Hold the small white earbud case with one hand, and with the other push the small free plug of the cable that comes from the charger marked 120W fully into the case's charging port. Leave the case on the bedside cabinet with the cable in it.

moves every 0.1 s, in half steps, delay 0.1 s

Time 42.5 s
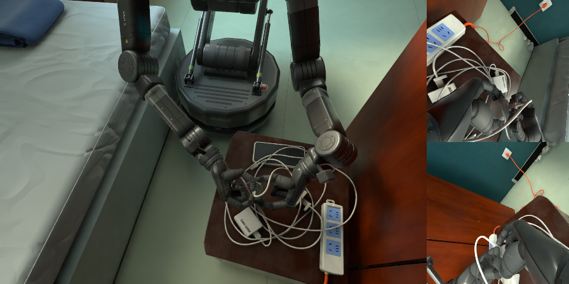C560 R515657300596495473477540411000t521537606i519556609m506545563r490543556l478542551e430634398 L516664303406531512486430570035t500482623i527436626m507429627r490457556l478458551e561647393

R497508510 L494488500503490511500
R499508510 L496486501509494505500
R502506509 L498486499507500498500
L501486498503502497500
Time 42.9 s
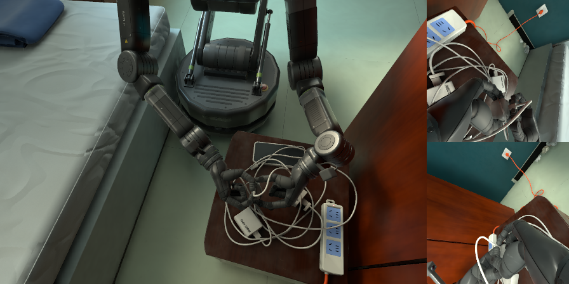C560 R514657301596495473477540411000t521537606i519556609m506545563r490543556l478542551e430634398 L515664303403525509488428569035t500482623i527436627m507429627r490457556l478458551e559649395

R502508509
hold
hold
R501504504 L497488497496500501500
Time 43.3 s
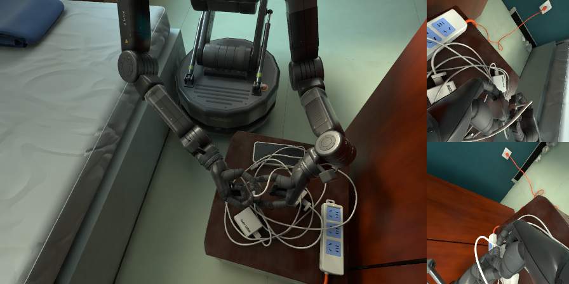C560 R514657301596495473477540411000t521537606i519556609m506545563r490543556l478542551e430634398 L516664303404526510487427567035t500482623i527436627m507429627r490457556l478458551e560648394

R499500502 L497488497494500500500
R498496499 L497488497492502500500
R499494498 L499490498490502499500
R499494496 L499492498492502500500
